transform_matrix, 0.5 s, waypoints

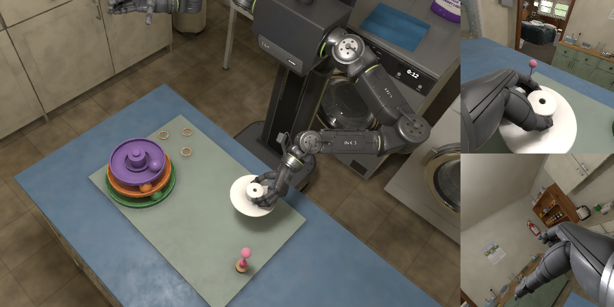R 579 -188 470, 92 40 0, 39 -90 21, 81, tips 13 -10 103, 18 89 104, 3 90 105, -11 90 102, -24 88 86. L 570 282 139, 58 -53 -61, -68 -74 0, 43, tips 13 -10 105, 20 -66 105, 5 -67 105, -8 -34 49, -18 -34 44. Base. Camera 1065 539 1076, -47 -34 -81, -68 73 8
right matrix: -0.087 0.390 0.917 0.579 0.190 -0.897 0.400 -0.188 0.978 0.209 0.003 0.470; gripper: 0.081; thumb: 0.013 -0.010 0.103; index: 0.018 0.089 0.104; middle: 0.003 0.090 0.105; ring: -0.011 0.090 0.102; little: -0.024 0.088 0.086
left matrix: 0.452 -0.676 0.582 0.570 -0.414 -0.737 -0.534 0.282 0.790 0.000 -0.613 0.139; gripper: 0.043; thumb: 0.013 -0.010 0.105; index: 0.020 -0.066 0.105; middle: 0.005 -0.067 0.105; ring: -0.008 -0.034 0.049; little: -0.018 -0.034 0.044
base: 0.000 0.000 0.000

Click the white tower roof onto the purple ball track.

right matrix: -0.088 0.391 0.916 0.579 0.190 -0.896 0.400 -0.188 0.978 0.209 0.005 0.470
left matrix: 0.368 -0.797 0.479 0.620 -0.483 -0.605 -0.633 0.176 0.794 0.002 -0.608 0.195; gripper: 0.028; thumb: 0.015 -0.035 0.100; index: 0.019 -0.053 0.103; middle: 0.005 -0.055 0.102; ring: -0.008 -0.035 0.047
